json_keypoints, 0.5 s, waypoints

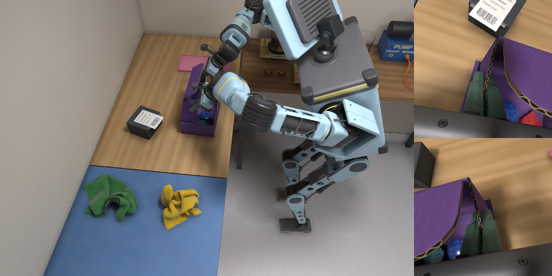R 579 -158 164, 62 -9 -78, -14 -99 0, 2. L 599 39 164, 63 -3 -77, -3 -100 1, 2. Base. Camera 448 1000 1207, 6 -61 -79, -100 -6 -3
{"right": {"points": [504.8, -147.8, 257.9, 580.9, -147.2, 164.5, 577.6, -169.4, 164.4]}, "left": {"points": [522.6, 42.8, 256.8, 598.3, 28.1, 164.1, 598.9, 50.5, 163.8]}, "base": [0.0, 0.0, 0.000]}

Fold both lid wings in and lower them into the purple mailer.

{"right": {"points": [453.2, -140.9, 207.0, 554.4, -144.0, 141.8, 551.6, -163.8, 141.5]}, "left": {"points": [471.0, 44.3, 205.5, 571.5, 29.2, 140.9, 572.2, 49.3, 140.4]}, "base": [0.0, 0.1, 0.000]}
